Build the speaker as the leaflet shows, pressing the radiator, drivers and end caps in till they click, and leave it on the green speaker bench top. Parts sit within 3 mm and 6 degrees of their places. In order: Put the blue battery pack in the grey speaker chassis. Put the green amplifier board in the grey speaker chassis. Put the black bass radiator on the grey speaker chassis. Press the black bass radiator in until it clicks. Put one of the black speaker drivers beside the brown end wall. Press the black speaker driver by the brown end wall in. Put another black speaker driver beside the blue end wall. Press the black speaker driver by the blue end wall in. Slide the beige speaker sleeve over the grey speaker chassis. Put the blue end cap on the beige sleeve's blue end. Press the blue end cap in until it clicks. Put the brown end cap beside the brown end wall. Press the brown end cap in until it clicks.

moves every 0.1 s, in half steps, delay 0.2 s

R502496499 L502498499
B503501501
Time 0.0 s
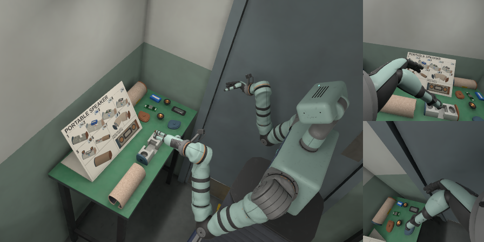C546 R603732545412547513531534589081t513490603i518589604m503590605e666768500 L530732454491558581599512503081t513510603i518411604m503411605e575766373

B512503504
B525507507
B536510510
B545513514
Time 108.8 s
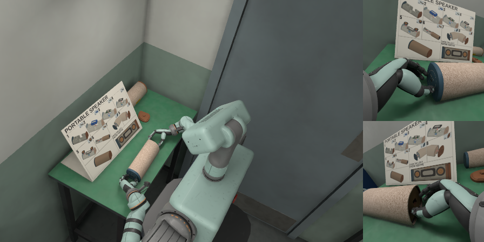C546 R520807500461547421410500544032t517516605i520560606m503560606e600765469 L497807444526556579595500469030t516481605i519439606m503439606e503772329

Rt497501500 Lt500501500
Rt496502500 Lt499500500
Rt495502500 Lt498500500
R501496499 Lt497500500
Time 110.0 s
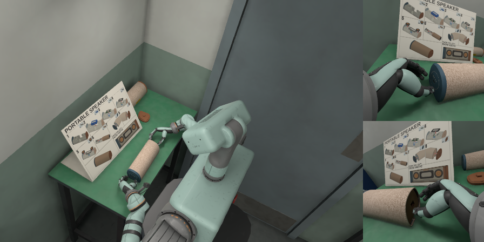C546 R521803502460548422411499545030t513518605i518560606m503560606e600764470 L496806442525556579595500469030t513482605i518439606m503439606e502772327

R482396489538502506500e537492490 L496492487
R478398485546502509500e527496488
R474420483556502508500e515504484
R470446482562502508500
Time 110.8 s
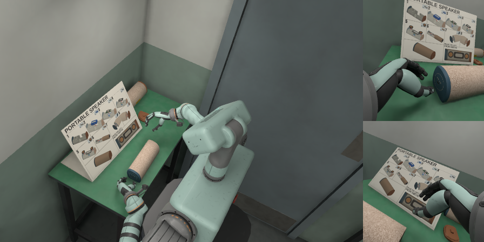C546 R512775501453584474414461532030t513518605i518560606m503561606e610764465 L495804439525556579595500469030t513482605i518439606m503439606e500771324

R467512479565500502500
R470522482562502500500
R477524484551502499500
R482520487538500500500
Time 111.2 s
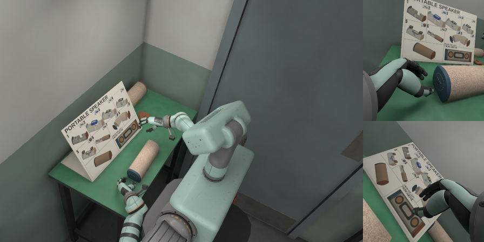C546 R504777498451585517415449510030t513518605i518560606m503561606e604771453 L495804439525556579595500469030t513482605i518439606m503439606e500771324

R490510493521500499500
hold
hold
hold
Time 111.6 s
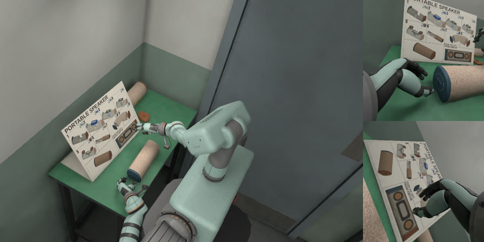C546 R501781497451579537414448498030t513518605i518560606m503561606e601773444 L495804439525556579595500469030t513482605i518439606m503439606e500771324

hold
R501498499
hold
R499498499
R499498499
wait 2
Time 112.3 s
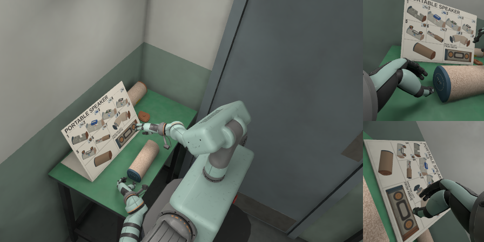C546 R501781497451579537414448498030t513518605i518560606m503561606e601773444 L495804439525556579595500469030t513482605i518439606m503439606e500771324

L499498496
L489498491498500504500e502500493
L474498483495502510500e503500486
L457498471490504515500e504498477
L439496458485504522500e505498468
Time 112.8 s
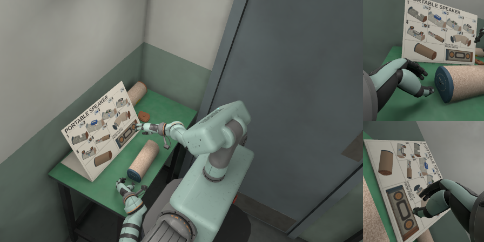C546 R501781497451579537414448498030t513518605i518560606m503561606e601773444 L493804438524557578595502469030t513482605i518439606m503439606e500771323

L423494443483504529500e509496459
L411492430479506536500e512494451
L403488416476508542500e513492447
L399482403474510546500e515490443
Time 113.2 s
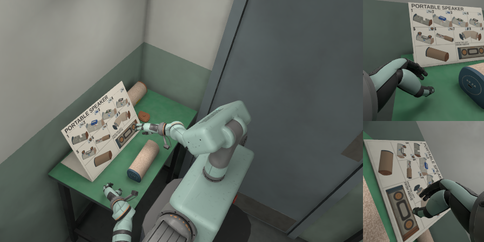C546 R501781497451579537414448498030t513518605i518560606m503561606e601773444 L478804427515570570592515465030t513482605i518439606m503439606e501771316

L398472393473510550500e518488440
L398464387468510554500e519484441
L405458386467512555500e519482444
L415452388467512555500e519480447
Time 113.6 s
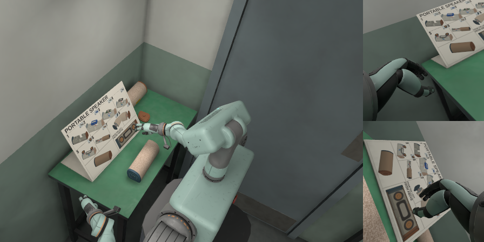C546 R501781497451579537414448498030t513518605i518560606m503561606e601773444 L454800404492584553580538452030t513482605i518439606m503439606e504768303

L426448394467510553500e517480451
L438446407468508548500e516480458
L452448422471506543500e514482468
L466456439477506535500e512486475
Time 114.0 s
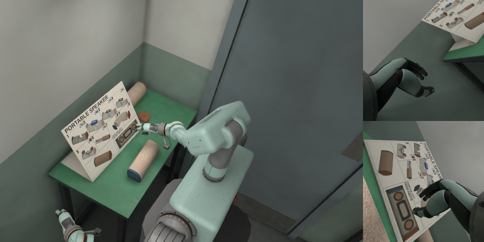C546 R501781497451579537414448498030t513518605i518560606m503561606e601773444 L435790379461586534557551435030t513482605i518439606m503439606e507763290

L479468460484504523500e509492483
L488482478491502514500e505496493
L496492493
hold
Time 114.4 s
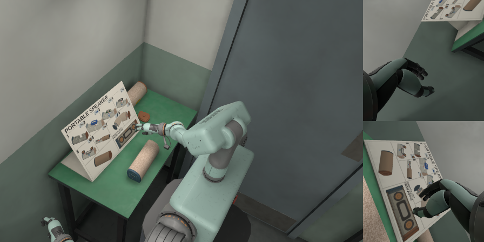C546 R501781497451579537414448498030t513518605i518560606m503561606e601773444 L428782367444579523542551425030t513482605i518439606m503439606e509759284

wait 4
L501496501
hold
L501498501
hold
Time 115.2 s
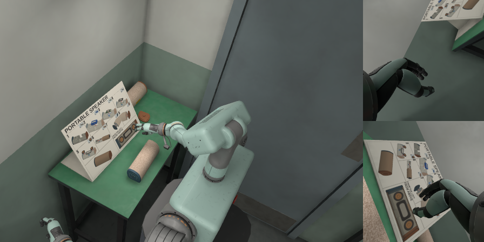C546 R501781497451579537414448498030t513518605i518560606m503561606e601773444 L427781367443579523542552425030t513482605i518439606m503439606e509759284

hold
B500496498
B501487494
B501475489
B501462484
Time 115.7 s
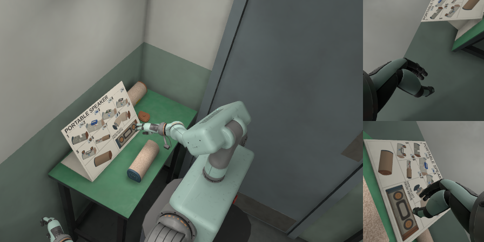C546 R502781498452579538414449498030t513518605i518560606m503561606e602773445 L428782368443579523541552425030t513482605i518439606m503439606e509759285

B501452479
B501444476
B501440474
B501439473
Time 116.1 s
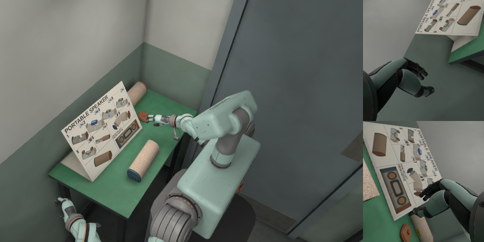C546 R517781517454579540414449503030t513518605i518560606m503561606e613773457 L436781392444579526537552423030t513482605i518439606m503439606e512760301

B501439473
B502443475
B502450478
B501459482
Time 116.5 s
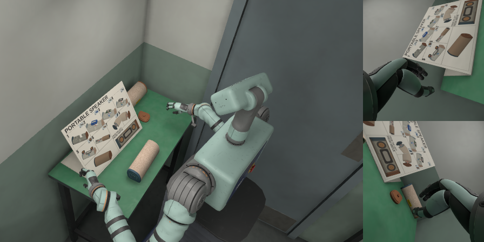C546 R542781544457579544415448510030t513518605i518560606m503561606e632773475 L451781426447579530531551420030t513482605i518439606m503439606e519759329

B500470487
B500483493
hold
hold
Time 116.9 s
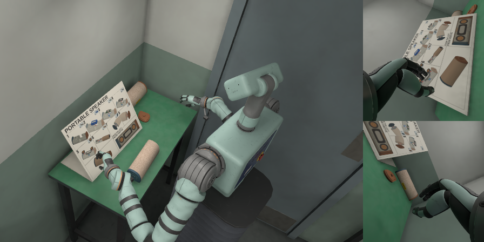C546 R559782560459579545416448514030t513518605i518560606m503561606e646773487 L462781446448579533526551418030t513482605i518439606m503439606e525759347

hold
hold
hold
hold
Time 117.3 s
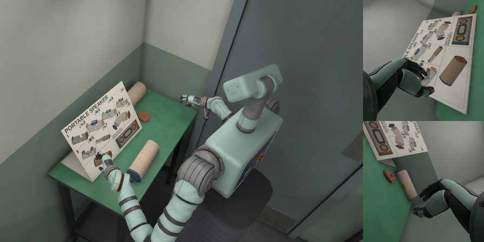C546 R558781558460579546415449514030t513518605i518560606m503561606e647773488 L461782445448579533527552419030t513482605i518439606m503439606e526759348

hold
hold
R500496497
hold
